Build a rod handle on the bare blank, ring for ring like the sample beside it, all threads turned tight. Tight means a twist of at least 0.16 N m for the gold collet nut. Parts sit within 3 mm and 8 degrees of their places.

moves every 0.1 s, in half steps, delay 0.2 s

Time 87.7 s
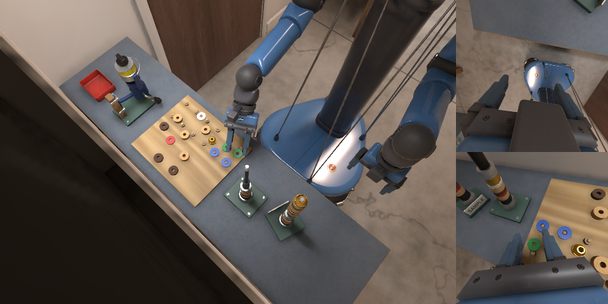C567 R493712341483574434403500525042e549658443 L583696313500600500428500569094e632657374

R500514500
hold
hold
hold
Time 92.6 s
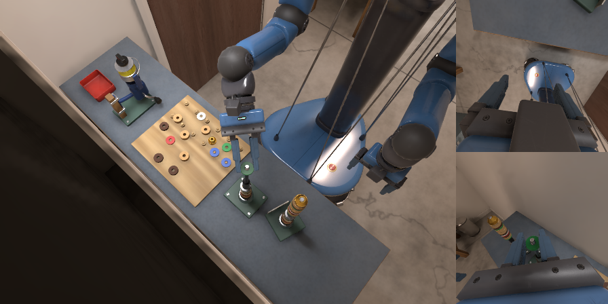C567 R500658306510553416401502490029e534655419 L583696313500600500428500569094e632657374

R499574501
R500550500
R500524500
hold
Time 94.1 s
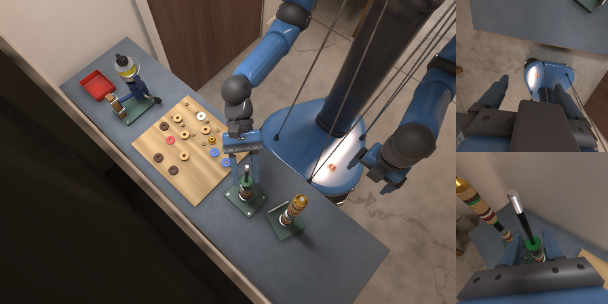C567 R500680306510553416401502490042e536656423 L583696313500600500428500569094e632657374

R476506562501500501500
R448524563504500501500
R427538556507500501500
R418548545509500502500
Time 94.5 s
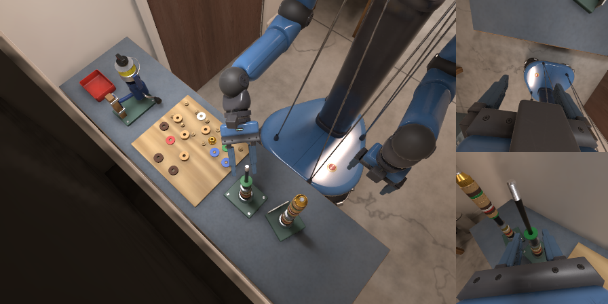C567 R497680314510553416401502490042e538657428 L583696313500600500428500569094e632657374

R415552539509500502500
R415552539510500501500
R415550539510500501500
R414548541509500502500
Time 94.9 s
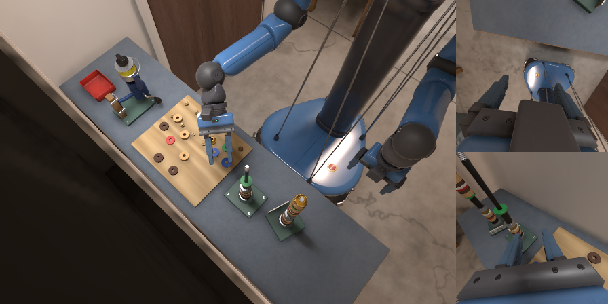C567 R480690325509558419401501489042e533656427 L583696313500600500428500569094e632657374

R414550541510502504500
R415550539510502504500
R429548533509500502500
R454544523
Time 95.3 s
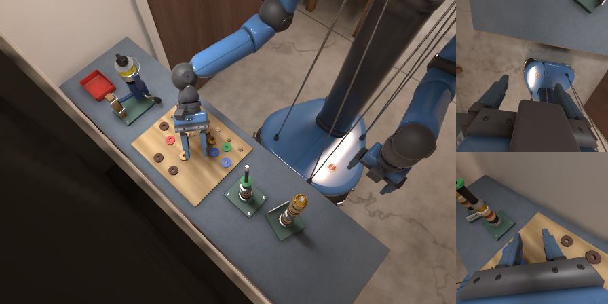C567 R461702334509563423401501490042e522653423 L583696313500600500428500569094e632657374

R478532512504502501500
R493514505
hold
R501500499500500500500
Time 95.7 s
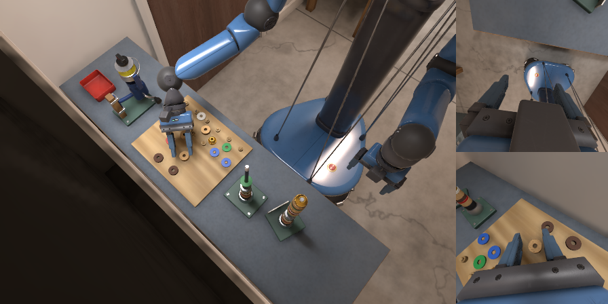C567 R450711339508567426401500490042e513649420 L583696313500600500428500569094e632657374

R500500500
hold
hold
hold
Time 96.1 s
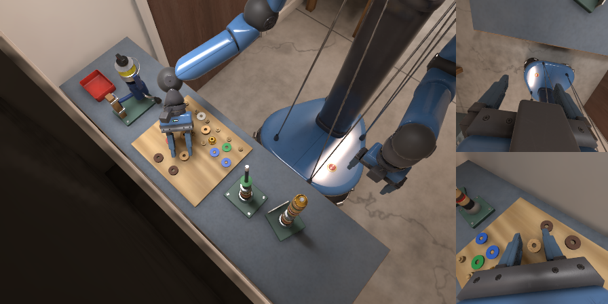C567 R450711339507567426401500490042e512649420 L583696313500600500428500569094e632657374

R501514499
R501528499
R501530499
R500526500
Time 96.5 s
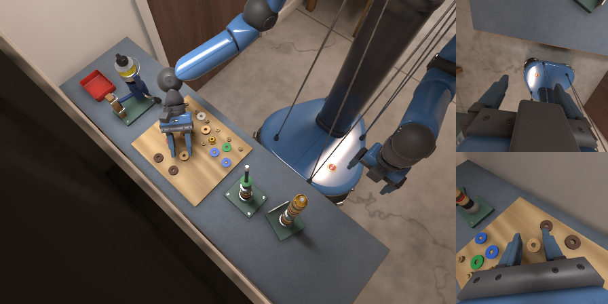C567 R450713339508567426400500490042e512649420 L583696313500600500428500569094e632657374

R500514500
hold
R501500501
hold
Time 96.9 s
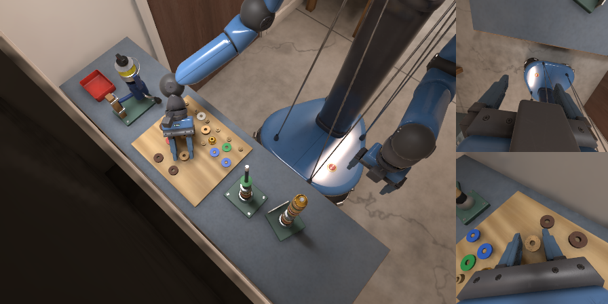C567 R450718339508567426401500490042e510648418 L583696313500600500428500569094e632657374

hold
hold
R500500500500500500484
hold
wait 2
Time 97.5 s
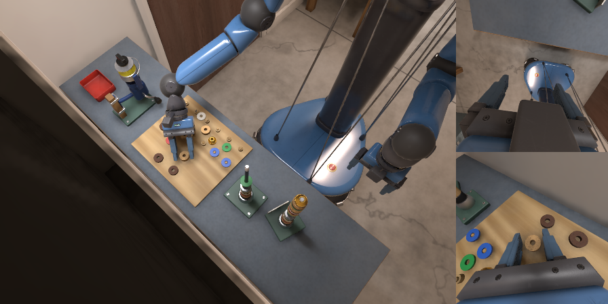C567 R450718339508567426400500490042e510648419 L583696313500600500428500569094e632657374

hold
hold
R500492500
R500482500
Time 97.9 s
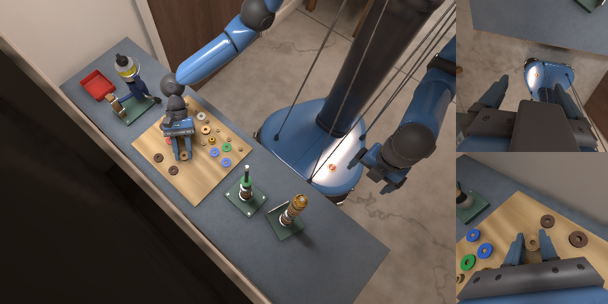C567 R450718339507567426400500490030e510648419 L583696313500600500428500569094e632657374

R503466497
R511450491
R526436483
R541426473
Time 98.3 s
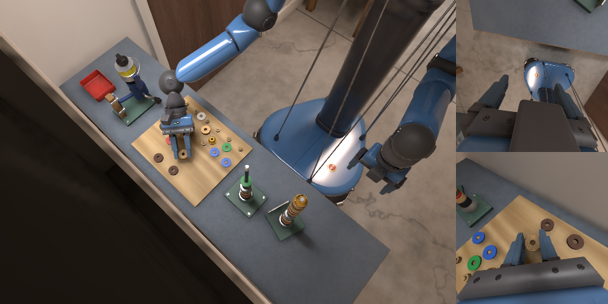C567 R450713338507567426400500490030e512649419 L583696313500600500428500569094e632657374

R552422467
R555420464
R555418464
R554420462
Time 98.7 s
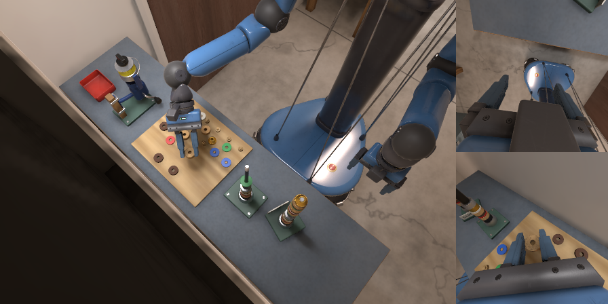C567 R460696332507567426400500490030e520652421 L583696313500600500428500569094e632657374

R555420464
R555420464
R554420462
R554420462
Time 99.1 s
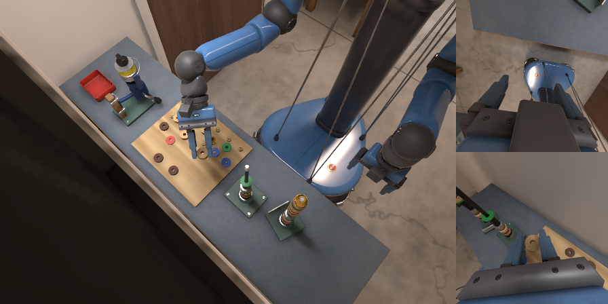C567 R472678324507567426400500490030e526654421 L583696313500600500428500569094e632657374

R555418464
R555418464
R558426461
R562436456
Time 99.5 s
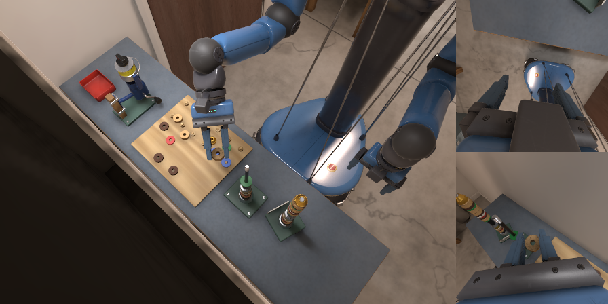C567 R484660316507567426400500490030e527653417 L583696313500600500428500569094e632657374

R559458459
R549486467
R533504479
R514506494
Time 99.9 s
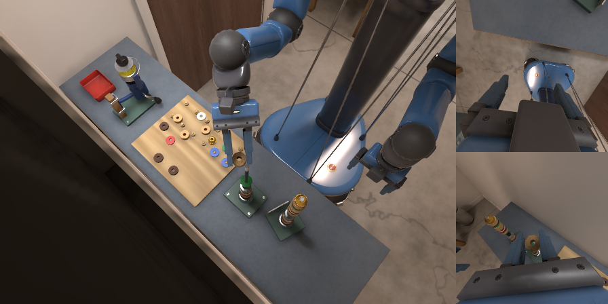C567 R497649307507567426400500490030e528651410 L583696313500600500428500569094e632657374

R503502500
hold
hold
hold
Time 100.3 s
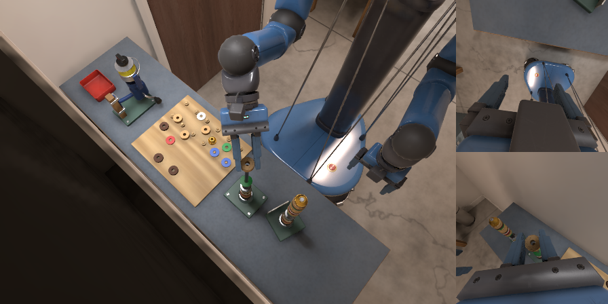C567 R500650305507567426400500490030e530651409 L583696313500600500428500569094e632657374

hold
hold
R499504501
R499508501
R501518501
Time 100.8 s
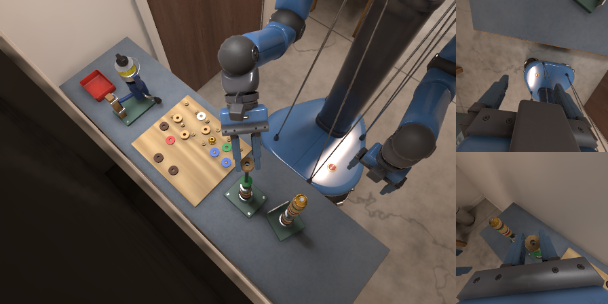C567 R500650305507567426400500490030e529651409 L583696313500600500428500569094e632657374

R501530501
R500554500
R500576500
R500588500
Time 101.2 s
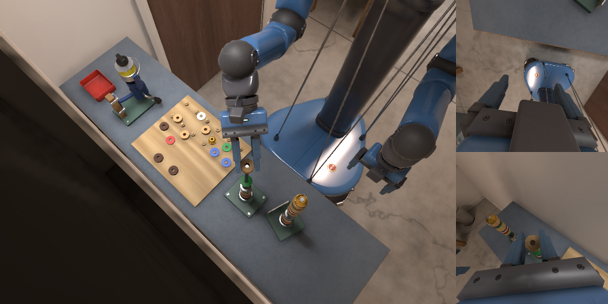C567 R500654305508567426400500490030e530652411 L583696313500600500428500569094e632657374

R500586500
R500570503
R500548503
R500524500
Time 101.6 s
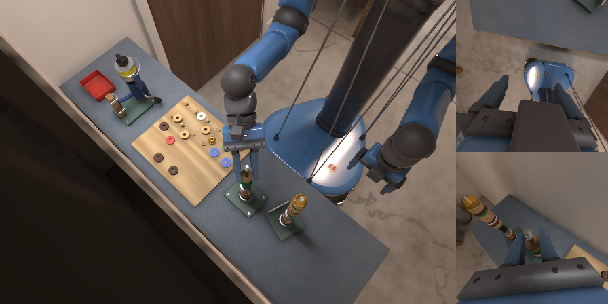C567 R500672305508567426401500490030e533654416 L583696313500600500428500569094e632657374

R500506500
R500500500500500500500
hold
hold
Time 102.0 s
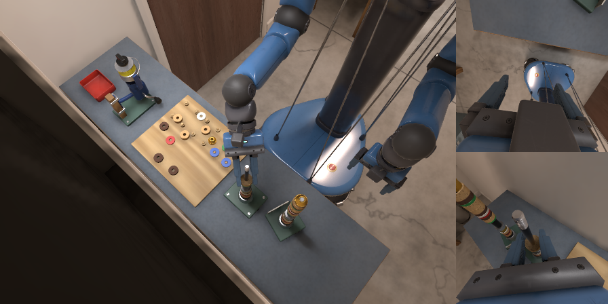C567 R500679305508567426401500490030e534654417 L583696313500600500428500569094e632657374

R500500500500500500512
hold
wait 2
R499498516
R496496543
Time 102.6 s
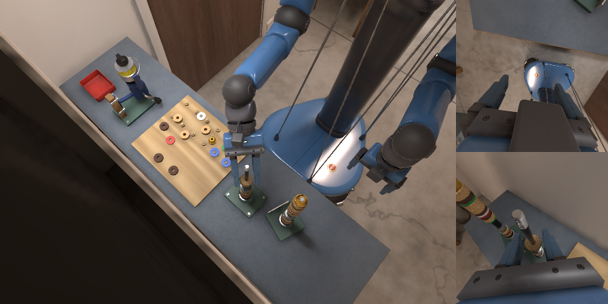C567 R500679305508567426401500490042e534654418 L583696313500600500428500569094e632657374

R477500560500502500500
R449510562500506500500
R423524549500510500500
R408532530500514500500
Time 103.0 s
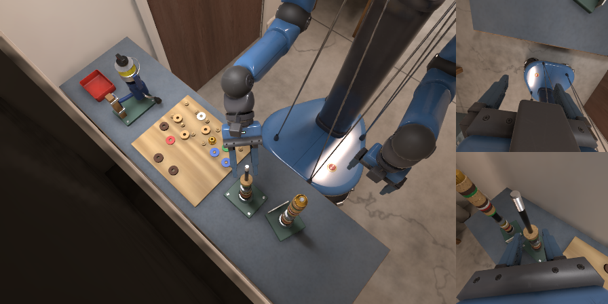C567 R498679313507567426400500491042e536656423 L583696313500600500428500569094e632657374

R400536517500516500500
R399536513500516500500
R399536516501516501500
R400534517501516501500
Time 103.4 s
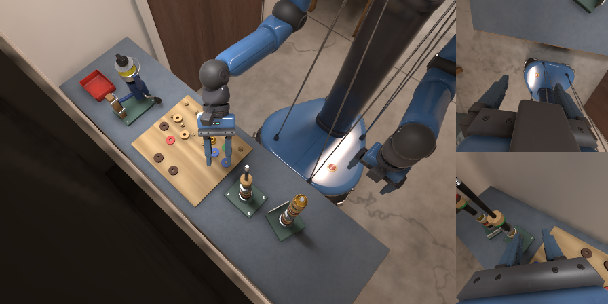C567 R479685321500566425400500500042e532655424 L583696314500600500428500569094e632657374

R400534517500516500500
R400536517500516500500
R411548514501514501500
R434568510501510501500
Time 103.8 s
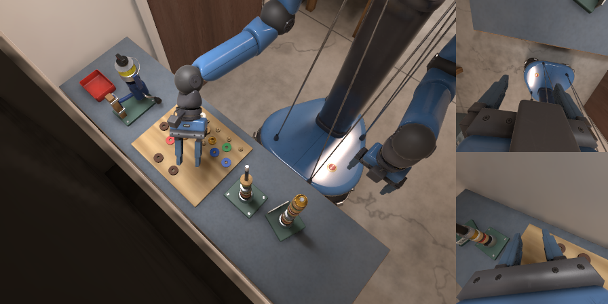C567 R456693324492566426401501512042e523652419 L583696313500600500428500569094e632657374

R461574507501508501500
R485564505
R499542501
R501518501
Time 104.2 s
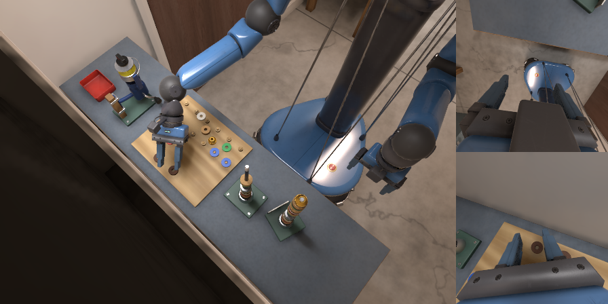C567 R441707327485567427402500520042e513648415 L583696313500600500428500569094e632657374

hold
hold
R501500499
hold
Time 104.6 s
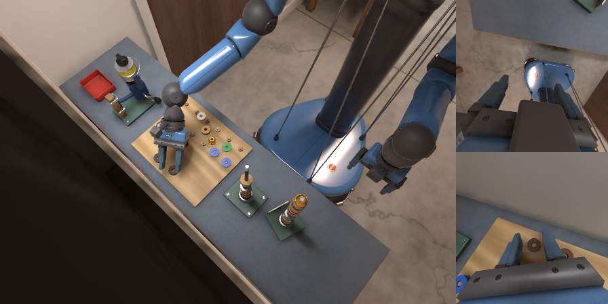C567 R441712327485567427402500520042e511647414 L583696313500600500428500569094e632657374

hold
hold
R501512499
R500524497
R500526497
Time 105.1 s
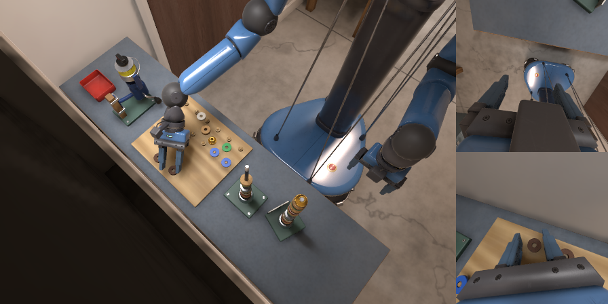C567 R441713327485567427402500520042e511647414 L583696313500600500428500569094e632657374

R500522500
R501514501
hold
hold
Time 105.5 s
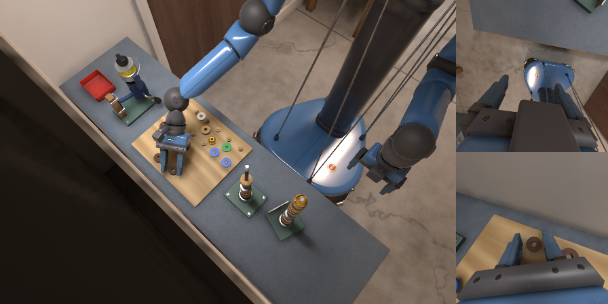C567 R441718326485567427402500520042e509645412 L583696313500600500428500569094e632657374

hold
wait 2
R500500500500500500485
hold
hold
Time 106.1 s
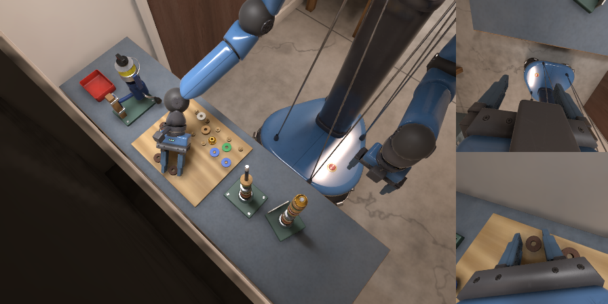C567 R441719327485567427402500520042e509645412 L583696313500600500428500569094e632657374

hold
hold
hold
R500492500
R500482500500500500496
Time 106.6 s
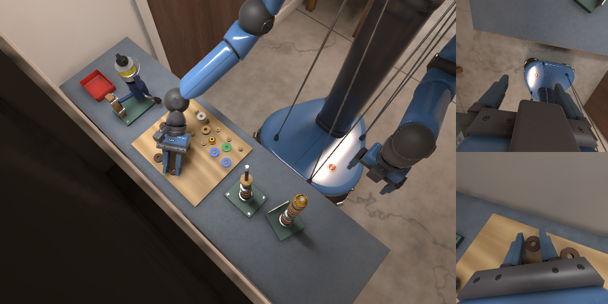C567 R441718327485567427402500520031e509645412 L583696313500600500428500569094e632657374

R504466498
R513450495500498500500
R529436489499494499500
R550426481499490499500
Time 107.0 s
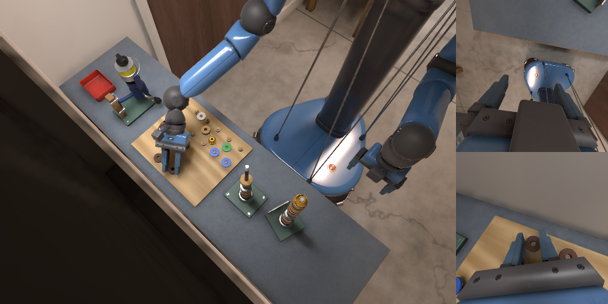C567 R441714326485567427402500520031e511646413 L583696313500600500428500569094e632657374

R563422476500488500500
R565420476500488500500
R565418476500488500500
R565420476500488500500
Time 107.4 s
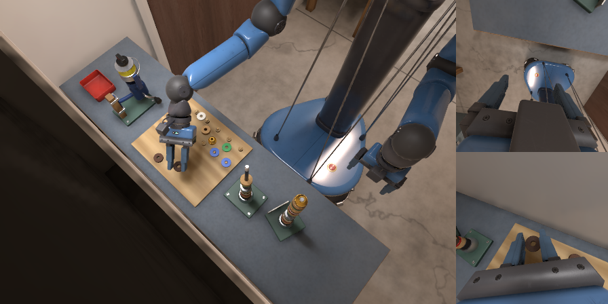C567 R451699323489567427401500514031e519650416 L583696313500600500428500569094e632657374

R565420476499488499500
R564420477499488499500
R564420477500488500500
R565420476500488500500
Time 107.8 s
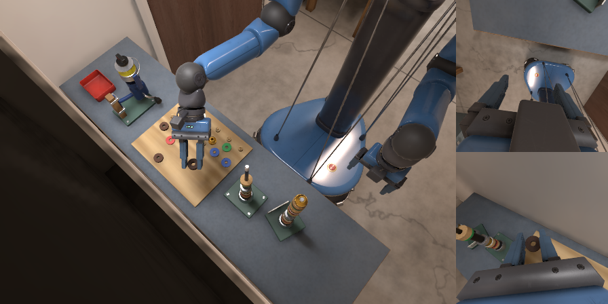C567 R465681318495567426400500506031e524652417 L583696313500600500428500569094e632657374

R565420476499488499500
R565420476499488499500
R567424474500488500500
R571434473500490500500
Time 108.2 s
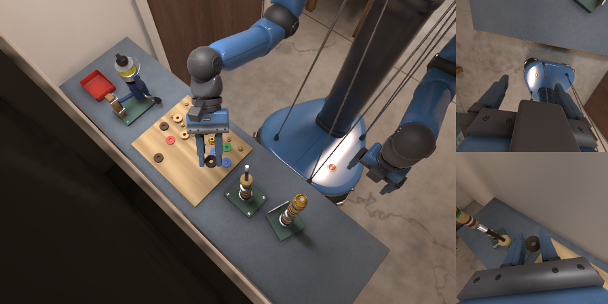C567 R480663313502567426400500497031e526652414 L583696313500600500428500569094e632657374

R570458474500494500500
R559488480
R539504487499498499500
hold
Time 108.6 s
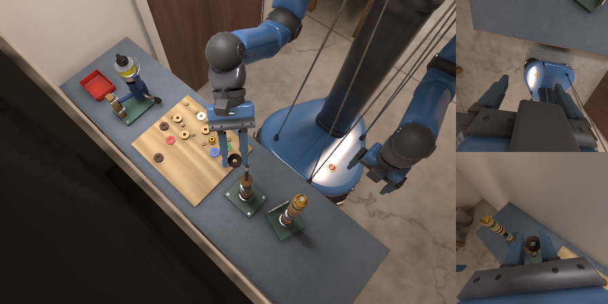C567 R495650307507567426400499491031e528651409 L583696313500600500428500569094e632657374

hold
hold
R500500500
hold
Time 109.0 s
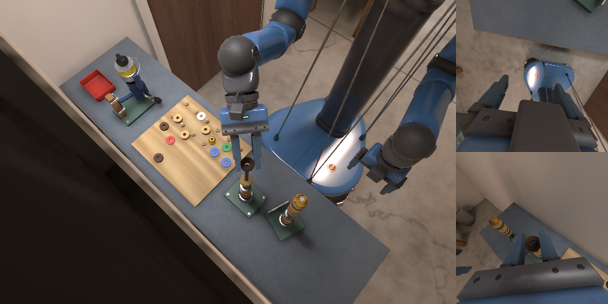C567 R500650305508567426401500490031e530651409 L583696313500600500428500569094e632657374

hold
hold
hold
R500502500
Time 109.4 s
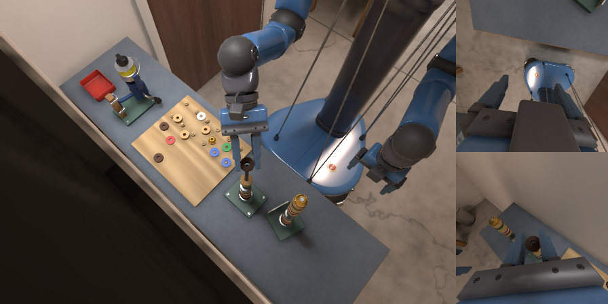C567 R500650305508567426401500490031e530651409 L583696313500600500428500569094e632657374

R500508500
R500516500
R500526500
R500548500
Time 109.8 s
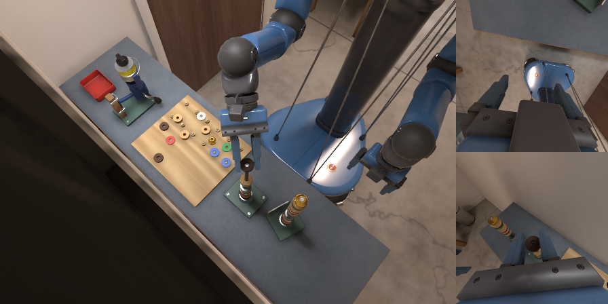C567 R500652305508567426401500490031e530651410 L583696313500600500428500569094e632657374

R500568500
R500578500
R500578500
R501562501
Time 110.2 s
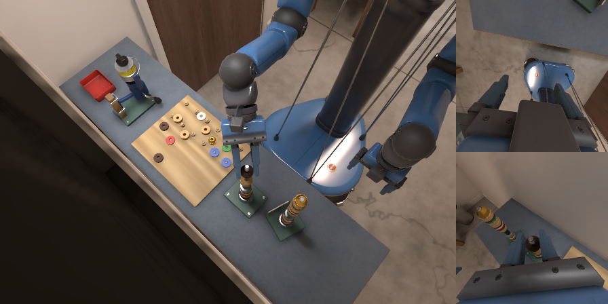C567 R500664305508567426401500490031e532653413 L583696313500600500428500569094e632657374

R501540501
R501522501
hold
hold
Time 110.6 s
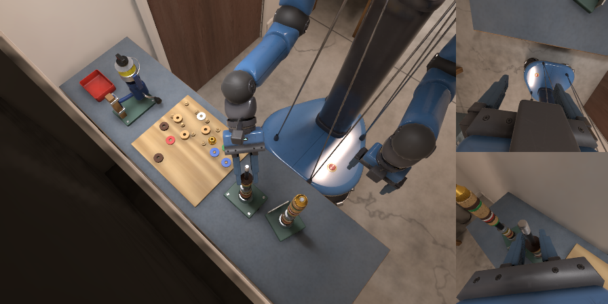C567 R500676305508567426401500490031e534654417 L583696313500600500428500569094e632657374

R500500500
hold
hold
R500500500500500500511
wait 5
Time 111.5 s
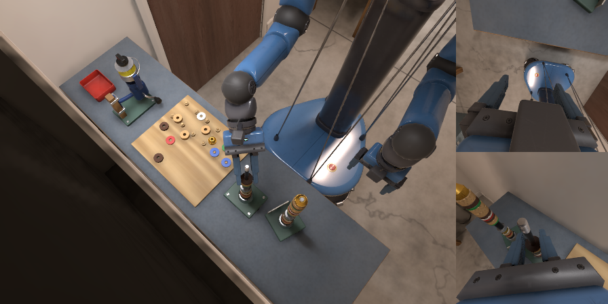C567 R500676305508566426401500490036e534654417 L583696313500600500428500569094e632657374

R498498514
R493496540
R477504560500504500500
R455518567501508499500
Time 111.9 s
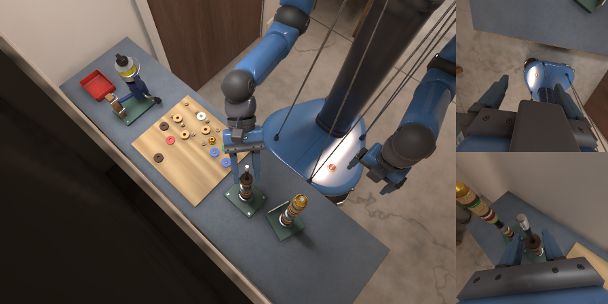C567 R500676307508566426401500490042e534654418 L583696313500600500428500569094e632657374

R436532564500510500500
R423540557500514500500
R419544550500514500500
R419544548501514501500
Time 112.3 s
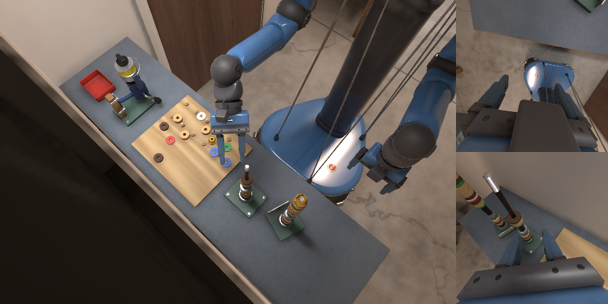C567 R489681322503566425400500496042e536656426 L583696314500600500428500569094e632657374

R420544549501516501500
R422544550500516500500
R422544550500514500500
R419544550501514501500
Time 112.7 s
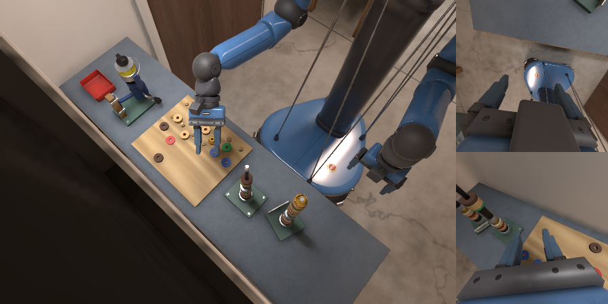C567 R471691332495567426400500507042e535656428 L583696313500600500428500569094e632657374

R417544549501516501500
R420544549500516500500
R422542550500514500500
R422544550501514501500
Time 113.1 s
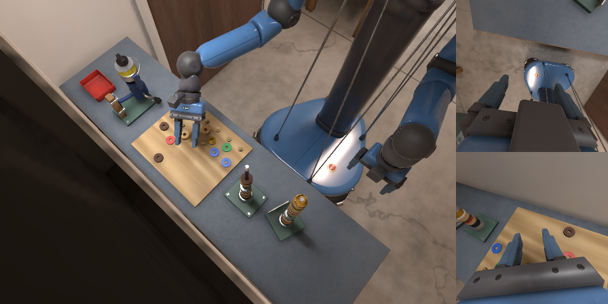C567 R453701344487567427402500518042e530656428 L583696313500600500428500569094e632657374

R434542543501512501500
R457540529500508500500
R478530515500506500500
R493512505
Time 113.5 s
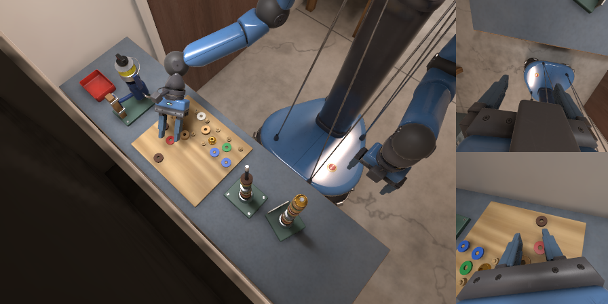C567 R438710353480567428404500527042e521654428 L583696313500600500428500569094e632657374

hold
hold
hold
R500500500
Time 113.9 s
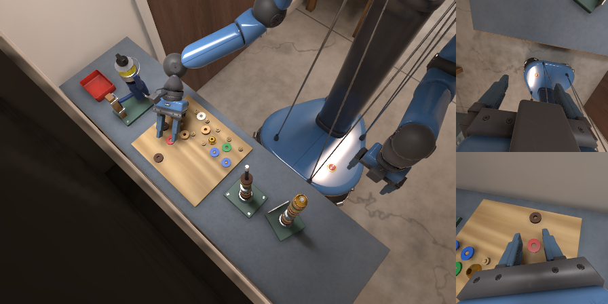C567 R436713355479567428404500529042e519653427 L583696313500600500428500569094e632657374

hold
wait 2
R501512499
R501524499
R500524500
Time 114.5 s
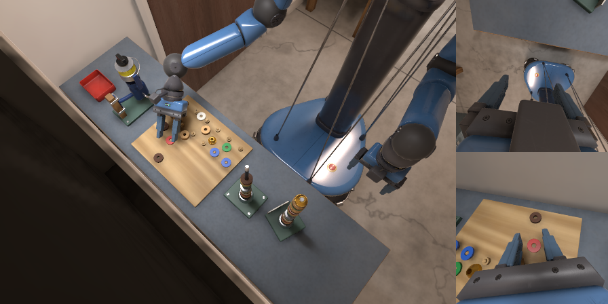C567 R436713354479567429404500529042e519653427 L583696313500600500428500569094e632657374

R499520499
R500512500
hold
hold
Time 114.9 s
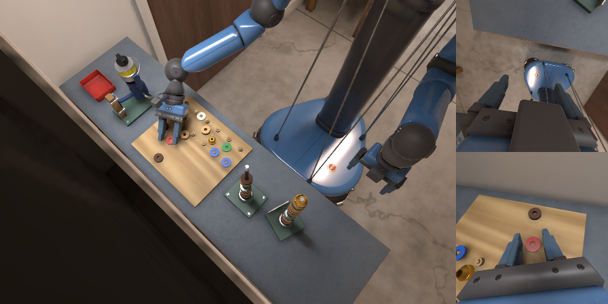C567 R436718354479567429404500529042e517652426 L583696313500600500428500569094e632657374

hold
hold
R500500500500500500485
hold
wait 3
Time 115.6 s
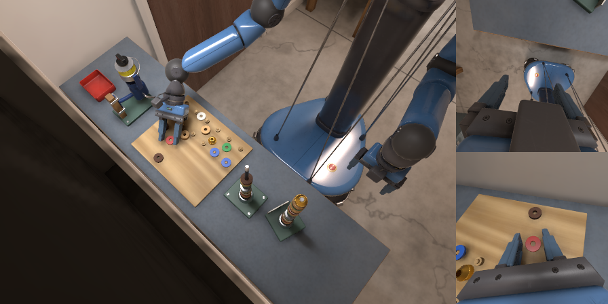C567 R436719354479567429404500529042e517652426 L583696313500600500428500569094e632657374

hold
R500494500
R500482500
R506466497500498500500
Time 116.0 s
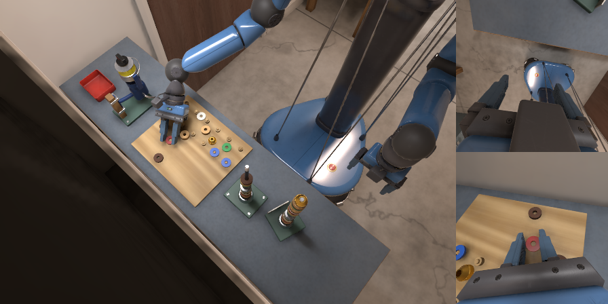C567 R436718354479567429404500529030e517652426 L583696313500600500428500569094e632657374

R512452490
R530440476500494500500
R551434462500490500500
R562430453500488500500
